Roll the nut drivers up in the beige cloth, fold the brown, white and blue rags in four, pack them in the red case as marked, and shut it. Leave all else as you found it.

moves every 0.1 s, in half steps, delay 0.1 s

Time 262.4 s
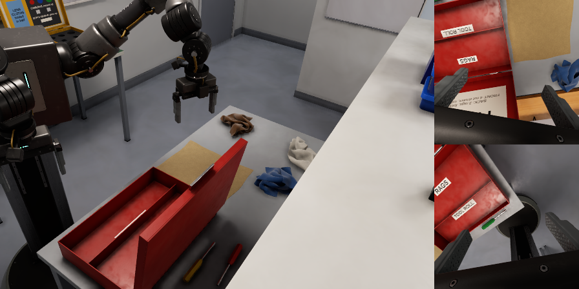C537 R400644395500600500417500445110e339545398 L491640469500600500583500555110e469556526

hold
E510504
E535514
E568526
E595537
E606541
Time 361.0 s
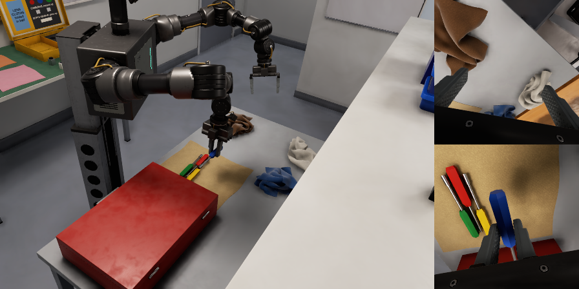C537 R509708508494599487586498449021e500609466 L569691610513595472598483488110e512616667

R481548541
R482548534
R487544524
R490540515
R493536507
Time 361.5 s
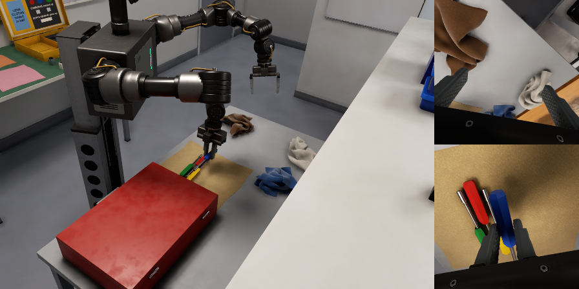C537 R504721517494599487586498449021e504619476 L569691610513595472598483488110e512616667

R496534502
R496534502
R498532502e502536504
R498524500
R500516500
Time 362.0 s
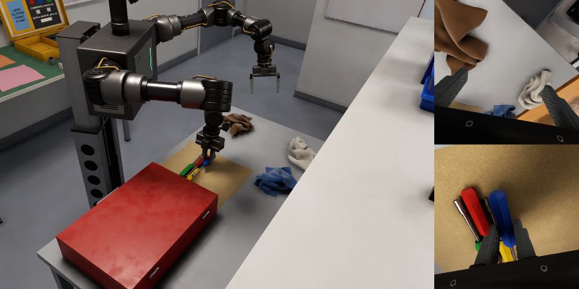C537 R503730519494599487586498449021e506627477 L569691610513595472598483488110e512616667

R500508500
hold
hold
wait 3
R498498498
hold
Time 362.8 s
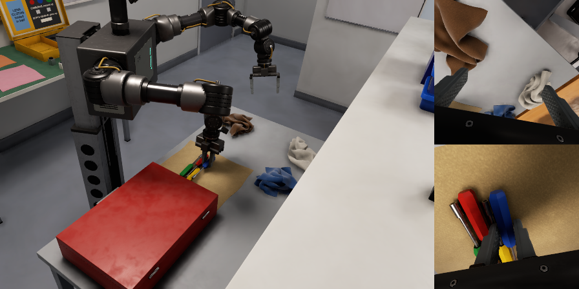C537 R503732518494599487586498449021e506629477 L569691610513595472598483488110e512616667

hold
hold
R500500500500500500510
R500500500500500500508
hold
hold
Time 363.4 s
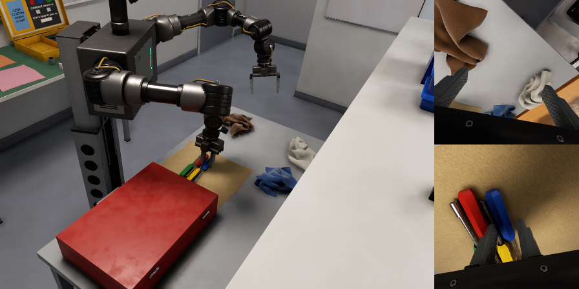C537 R503732518494599487586498449029e506629477 L569691610513595472598483488110e512616667

hold
hold
R500480504
R503460506
R505446509
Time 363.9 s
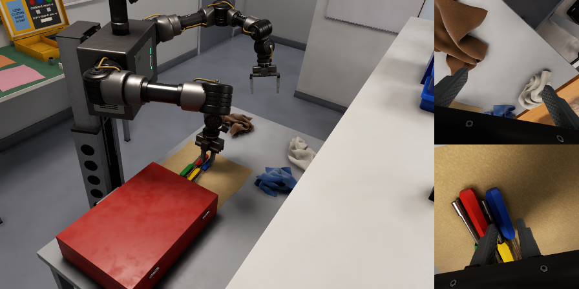C537 R503729519494599487586498449029e506628477 L569691610513595472598483488110e512616667

R503446510500498498505
R496452519504492498500
R487462526510484497510
R474470535512482499500
R467472540512482499505
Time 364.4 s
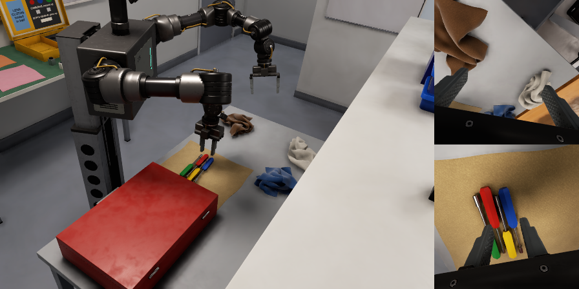C537 R503718523497599490589498454039e505619477 L569691610513595472598483488110e512616667

R465478541514480496500
R470486532512482497500
R482492518508488499500
hold
hold
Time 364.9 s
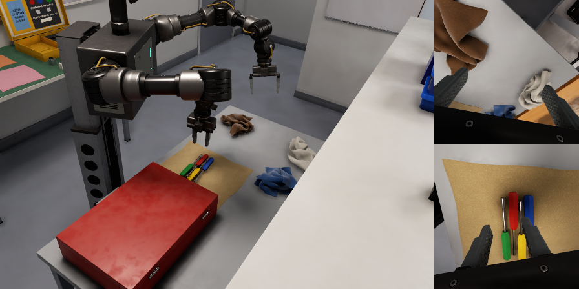C537 R495713531500600500595500468044e505617478 L569691610513595472598483488110e512616667

hold
hold
R498496500e499490506 L498494500
R498484500e500476504 L500482500e500484500
R500466500e500462502 L500464500e500466500
R500450500e500452498 L500452500e500454500
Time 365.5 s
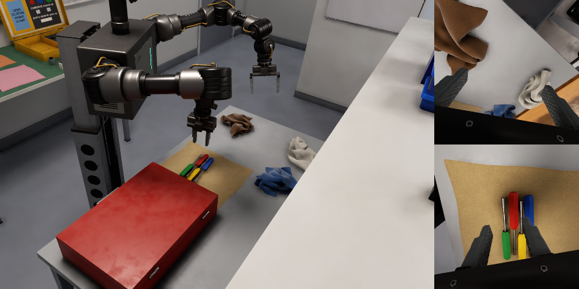C537 R495713531500600500595500468044e505615478 L569690610513595472598483488110e512615667

R500444500e498448498 L498444498e500450500
R500448498e498450498 L500446498e500450500
R500456498e500456500 L500454500e500454500
R500468500e502464502 L500468500e502462500
R500484500 L500484500
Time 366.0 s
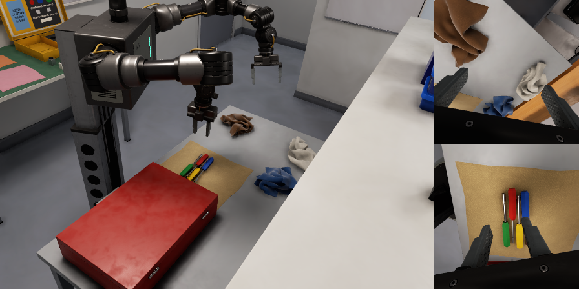C537 R495700531500600500595500468044e504602478 L569677610513595472598483488110e512602667

hold
hold
hold
hold
R498498500
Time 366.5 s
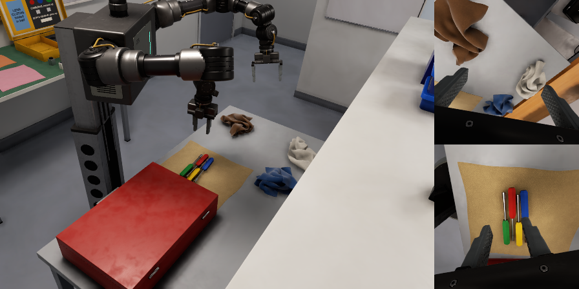C537 R495697531500600500595500468044e505600478 L569674610513595472598483488110e512600667

B500500496
B500500486
B500500470
L501500494 B500500455
B500500443
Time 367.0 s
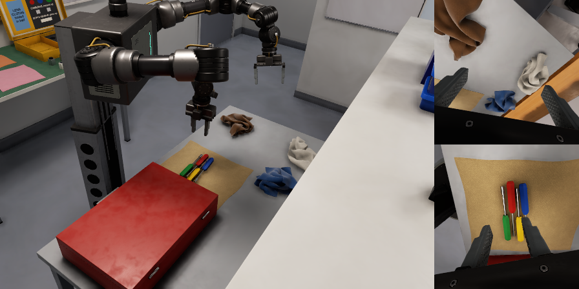C537 R493697526500600499592500462044e501600474 L572674600512595471597483482110e516600662

R499500494 L498498492 B500500435
L499498496 B500500430
B500500431
B500500433
B500500440
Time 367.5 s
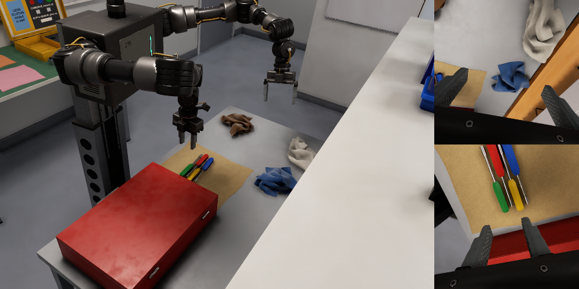C537 R481697504500600500580500440044e477600453 L576674556504595469589483458110e537600631

B500500451
L499500503 B500500463
L500500504 B500500478
L502500506
R503500505 L503500508
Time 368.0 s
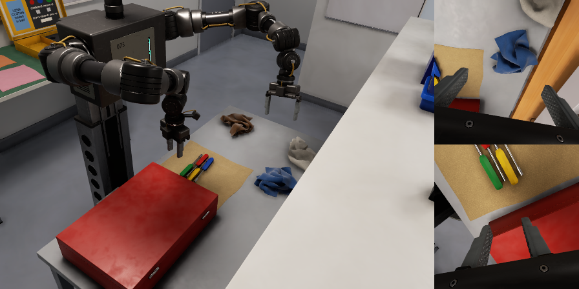C537 R472697493500600500571500429044e457600442 L573674531500595469582483446110e547600608

L501500504
hold
hold
R498500504500498500500 L479506501504500499490
R496502512500496500500 L458514506507500500480
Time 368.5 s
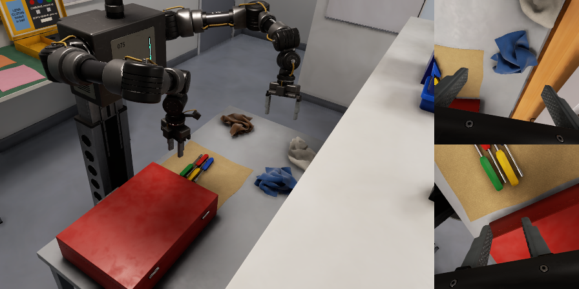C537 R472697494500600500571500429044e457600442 L573675532500595469582483446110e547600608

R496504519500494500500 L439522509509500499500
R494506520500494500497 L429526513509500499471
R493506522500494500500 L419532512510500501500
R489508524500494500500 L409534511510500501489
R490510525500494500500 L405536512510500501500e502508492
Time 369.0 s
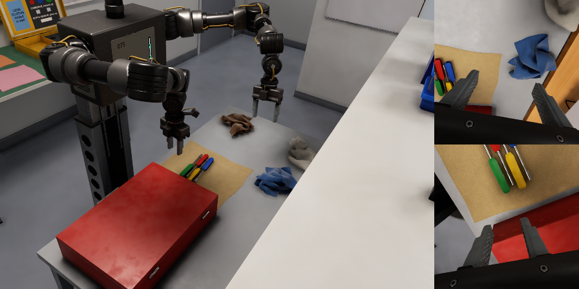C537 R471699499500600500574500433041e460601446 L556681534500597477582487445074e547602609

R490512525500494500500 L402540514512500500490
R490512525500494500500 L400542515512500500500
R488514525502494499500 L403542516510500501491
R486514523502494499500 L404542515510498501500
R487516520500494500500 L409542514510500501497e499510451
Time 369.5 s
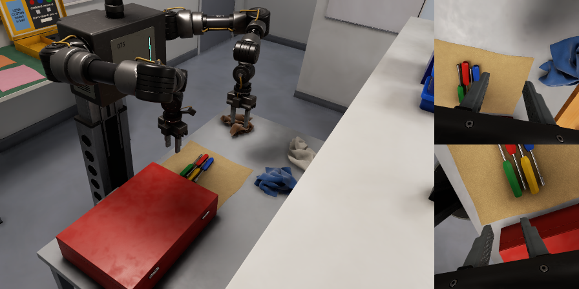C537 R468702505500600500578500437041e464604451 L531692538501599486583491445050e548606604

R486520519 L410546516508500502500e497510447
R484524520500496500497 L409548519507500500500
R483530521500496500500 L403552520507500500500
R481538522500496500500 L403556520506500501495e487540422
R480542520500496500500 L403560520507500503500e483542416
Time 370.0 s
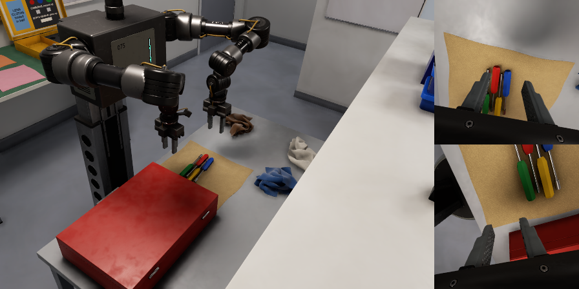C537 R465707510500600500580500440038e467610456 L510702542501600492583494444047e547611589

R480544520500496500500 L406560521507500503500
R480542518500496500500 L412556519506500501500e468550411
R484538515500496500500 L423548517506500501495e464532411
R487530513 L441538515507502500500
R489524509500496500500 L456528512507502500500
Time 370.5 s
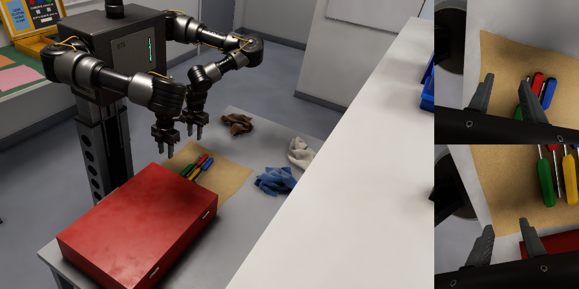C537 R460719515500600500582500443038e470620462 L486718547500600498583498444037e540622567

L476514506
hold
hold
R500500500 L500500500
hold
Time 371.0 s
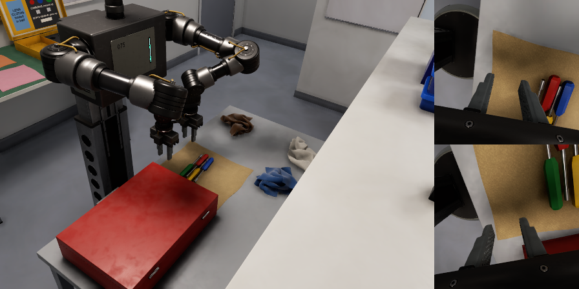C537 R459721516500600500583500444038e470624463 L482721549500600500583500444037e536626560

R500506500 L500506500
R500516500 L500516500
R498528501 L499528503500498500500
R498538501 L499538503
R498542501 L498544501
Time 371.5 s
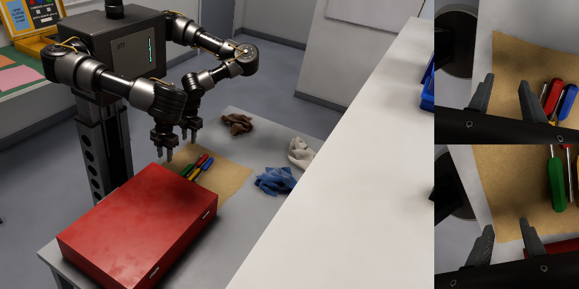C537 R459724516500600500583500444038e470627463 L482724549500600500583500444037e536629561

R498542501501500497500e495534503 L498542501
R498538501e495530503 L498536501
R498530501e496524501 L498530501
R498520501e497516499 L498520501
hold
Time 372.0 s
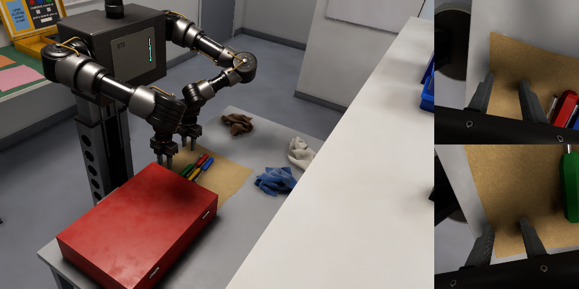C537 R459734516501600500583500444038e469635464 L481734549500600500583500444037e535639563

hold
L498500501
hold
hold
R500502500 L500502500
R500504500 L500504500
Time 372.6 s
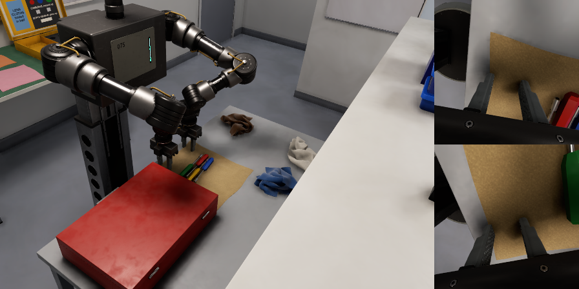C537 R459735516501600500583500444038e469636464 L481735549500600500583500444037e535640564

R500504500 L500504500
R500504500500500500495 L500504500500500500496
R502504499 L502504499
R503504498500500500490 L503506498500500500490
R505504497 L505506497
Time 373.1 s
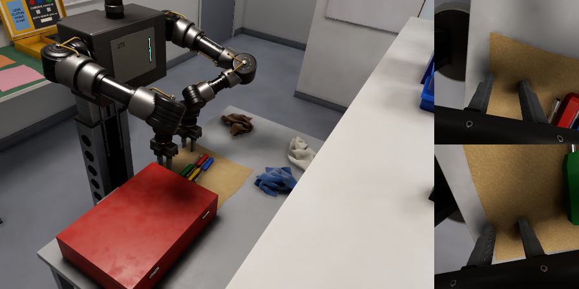C537 R459736516500600500583500444034e468636464 L481736549500600500583500444036e535641564

R505504497500500500494 L507504496500500500495
R507506496 L507504496
R507504496500500500495 L506504498500498500495
R507504496 L506504498
R507504496499500498495 L506504498500500500495
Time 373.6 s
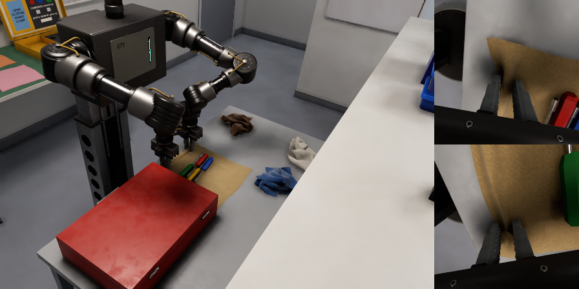C537 R460736516500600500583500444018e468636463 L482736549500600500583500444018e535640565

R507504496 L507504496
R507504496500500500496 L507504496500500500496
hold
R507504496500500500497 L505504497500500500497
R507504496 L507504496
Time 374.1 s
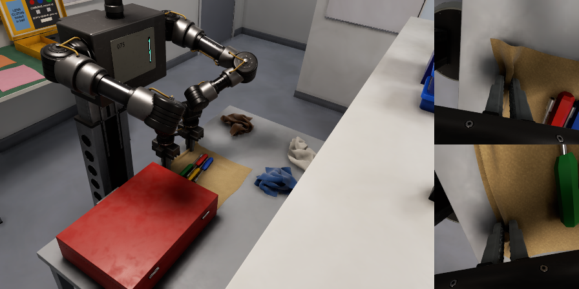C537 R461736515500600500583500444009e468636462 L483736548500600500583500444010e536640566

R507504496 L507504496
R505504497 L507504496
R505504497
hold
R503506498 L503504498
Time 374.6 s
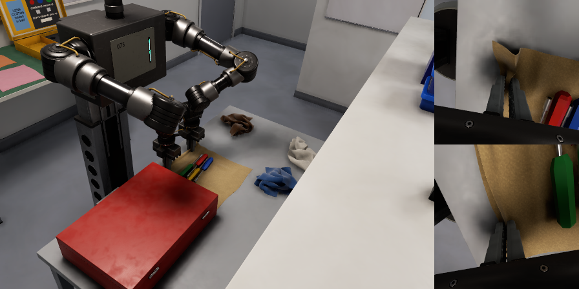C537 R462736514500600500583500444004e468636462 L484736547499600500583501444008e536640566

hold
hold
R502504499
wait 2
R502498496 L503498501
R504490495499502498500 L504490499
R507480496499502498495 L505480497499500498500
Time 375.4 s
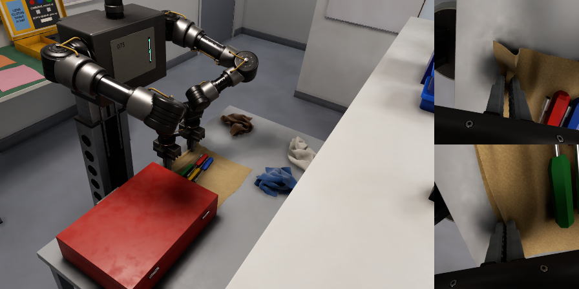C537 R462735514500600500583500444003e468635461 L485735547500600500583501444008e536639566

R507474496500500500500 L507474496
R510470493502500503500 L508470495501500502500
R513468491503500505500 L513468491503500505500
R518468488504500507500 L518468488504500507500
R522470486504500507500 L522470486504500507500
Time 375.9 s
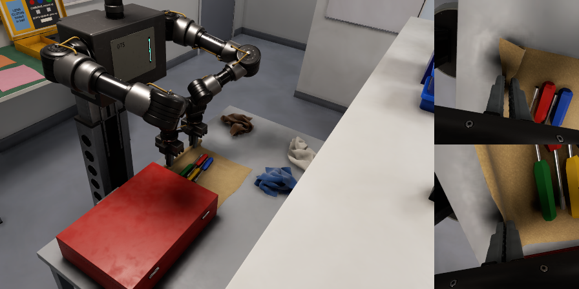C537 R465728512498600502583502444002e468630459 L487728545498600501583502444008e538633567

R523474485504500507500 L523474485505500508500
R524480482505500508500 L524478482505500508500
R526484481507500510500 L527484482508500509500
R528486481507500510500 L527486480507500510500
R525488484507500510500 L525488484507500510500
